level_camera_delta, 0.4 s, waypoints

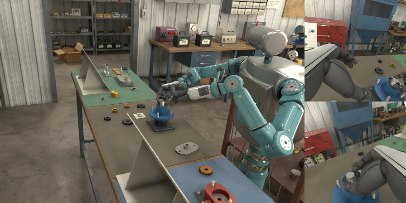R 86 517 1187, -29 63 -72, -93 -1 36, 18, tips 15 24 124, 15 70 125, 7 43 74. L 171 423 1016, -34 64 69, 90 0 44, 70, tips 15 -4 125, 21 -90 126, 4 -90 125. Base. Camera 657, 2 40 92, 100 -6 0

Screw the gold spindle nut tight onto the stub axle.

R508479529500500500505t500495500i500505500m500500500 L500500500500500500501t500500500i500500500m500500500 B500500500
